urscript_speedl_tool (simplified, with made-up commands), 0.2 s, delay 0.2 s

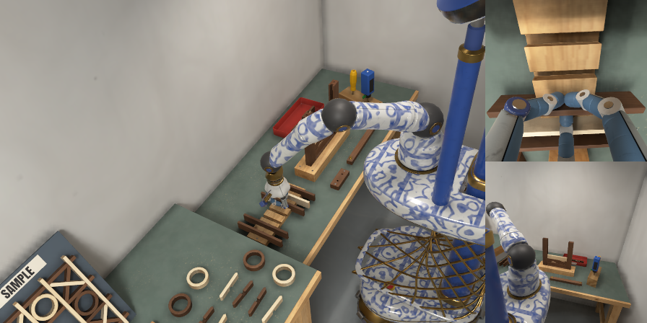R -61 1360 1164, 5 99 11, -40 -8 91, 7, tips 0 -11 145, 7 2 143, -14 8 147. Base. Camera 1395, -11 69 72, 99 15 0

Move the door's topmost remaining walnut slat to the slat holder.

speedl(in_tool([0.000, 0.000, 0.000, 0.00, 0.00, 0.00]), a=5)
rq_move(244)
set_thumb([0.000, -0.018, 0.006])
set_index([0.015, -0.007, 0.003])
set_middle([-0.034, 0.025, 0.018])
set_base([0.000, 0.000, 0.00])
